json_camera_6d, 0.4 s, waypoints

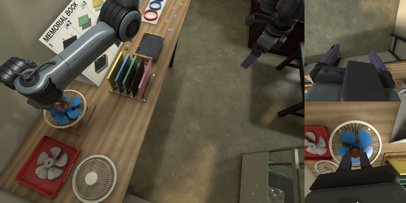R -350 15 573, -1 41 91, 19 -89 41, 27. L 402 -181 601, -1 41 91, -65 69 -32, 94. Base. Camera 1490, 1 -41 -91
{"right": {"position": [-0.350, 0.015, 0.573], "rotation": [-0.982, -0.176, 0.069, 0.189, -0.894, 0.406], "gripper": 0.027}, "left": {"position": [0.402, -0.181, 0.601], "rotation": [0.758, 0.599, -0.258, -0.652, 0.689, -0.316], "gripper": 0.094}, "base": [0.000, 0.000, 0.000]}

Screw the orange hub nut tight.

{"right": {"position": [-0.350, 0.015, 0.573], "rotation": [-0.982, -0.176, 0.066, 0.187, -0.895, 0.405], "gripper": 0.042}, "left": {"position": [0.401, -0.181, 0.602], "rotation": [0.758, 0.600, -0.257, -0.652, 0.689, -0.316], "gripper": 0.094}, "base": [0.000, 0.000, 0.000]}
